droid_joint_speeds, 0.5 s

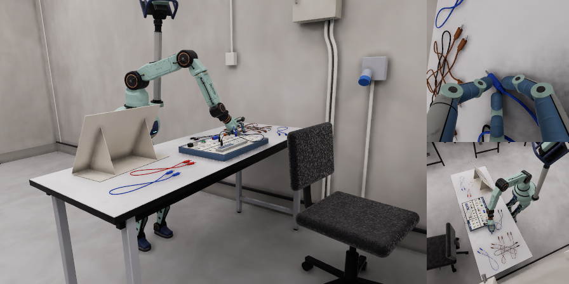R joints -19 59 90 101 35 32, 526 357 767, 21 70 -68, -20 -65 -73, 17, tips 0 -17 147, 15 6 146, -15 6 146. Torso joints 277. Base. Camera 1603 -1238 1174, -62 75 -23, 78 63 -3

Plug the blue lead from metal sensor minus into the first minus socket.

[0.00, 0.00, 0.00, 0.00, 0.00, 0.00, 1.00, 0.000, 0.000, 0.000, -0.018, -0.008, -0.009, 0.017, -0.007, -0.009, 0.000, 0.000, 0.000, 0.000]
